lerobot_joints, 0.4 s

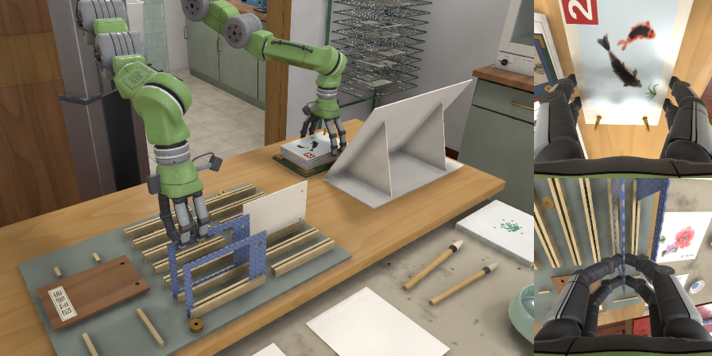R joints 40 48 16 32 34 -102 21, 589 -607 142, 17 -10 -98, 85 -48 20, 0, tips 19 -6 147, 18 8 147, -18 8 146, -18 -7 146. L joints -10 39 17 31 34 -106 14, 643 93 52, 0 -1 -100, -87 50 0, 124, tips 19 70 147, 18 -70 147, -18 -70 147, -18 70 147. Torso joints 812. Base. Camera 979 -1183 651, -33 81 -49, 92 39 2
{"right_j1.pos": 39.6, "right_j2.pos": 48.4, "right_j3.pos": 15.7, "right_j4.pos": 32.0, "right_j5.pos": 33.5, "right_j6.pos": -101.8, "right_j7.pos": 21.5, "right_grip.pos": 0, "right_thumb_x.pos": 18.5, "right_thumb_y.pos": -6.3, "right_thumb_z.pos": 146.6, "right_index_x.pos": 18.4, "right_index_y.pos": 7.7, "right_index_z.pos": 146.9, "right_middle_x.pos": -18.4, "right_middle_y.pos": 7.5, "right_middle_z.pos": 146.4, "right_ring_x.pos": -18.4, "right_ring_y.pos": -6.7, "right_ring_z.pos": 146.2, "left_j1.pos": -10.1, "left_j2.pos": 39.5, "left_j3.pos": 16.7, "left_j4.pos": 31.3, "left_j5.pos": 34.0, "left_j6.pos": -105.7, "left_j7.pos": 13.9, "left_grip.pos": 99, "left_thumb_x.pos": 18.7, "left_thumb_y.pos": 70.1, "left_thumb_z.pos": 147.2, "left_index_x.pos": 18.4, "left_index_y.pos": -70.1, "left_index_z.pos": 147.4, "left_middle_x.pos": -18.4, "left_middle_y.pos": -70.1, "left_middle_z.pos": 146.5, "left_ring_x.pos": -18.4, "left_ring_y.pos": 69.5, "left_ring_z.pos": 146.7, "t1.pos": 812.2, "forward.pos": 0.0, "left.pos": 0.0, "turn_left.pos": 0.0}

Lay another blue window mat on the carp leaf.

{"right_j1.pos": 39.4, "right_j2.pos": 30.6, "right_j3.pos": 37.6, "right_j4.pos": 37.8, "right_j5.pos": 48.4, "right_j6.pos": -127.6, "right_j7.pos": 35.0, "right_grip.pos": 0, "right_thumb_x.pos": 18.5, "right_thumb_y.pos": 11.0, "right_thumb_z.pos": 136.8, "right_index_x.pos": 18.4, "right_index_y.pos": -18.6, "right_index_z.pos": 132.1, "right_middle_x.pos": -18.4, "right_middle_y.pos": -17.5, "right_middle_z.pos": 132.7, "right_ring_x.pos": -18.4, "right_ring_y.pos": 15.8, "right_ring_z.pos": 132.8, "left_j1.pos": -10.1, "left_j2.pos": 29.5, "left_j3.pos": 25.6, "left_j4.pos": 39.1, "left_j5.pos": 36.9, "left_j6.pos": -110.9, "left_j7.pos": 14.4, "left_grip.pos": 100, "left_thumb_x.pos": 18.7, "left_thumb_y.pos": 72.8, "left_thumb_z.pos": 147.5, "left_index_x.pos": 18.4, "left_index_y.pos": -70.2, "left_index_z.pos": 148.6, "left_middle_x.pos": -18.4, "left_middle_y.pos": -71.1, "left_middle_z.pos": 147.5, "left_ring_x.pos": -18.4, "left_ring_y.pos": 71.5, "left_ring_z.pos": 147.7, "t1.pos": 812.2, "forward.pos": 0.0, "left.pos": -0.1, "turn_left.pos": 0.0}
